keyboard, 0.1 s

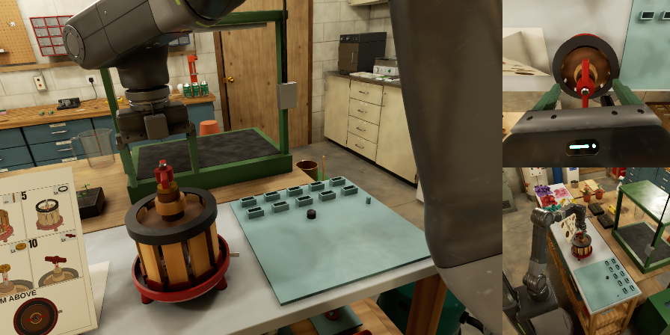R -174 219 497, 0 100 0, 92 0 39, 100. Base. Camera 471, -3 41 91, 100 7 0

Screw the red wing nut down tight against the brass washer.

> d2 w4
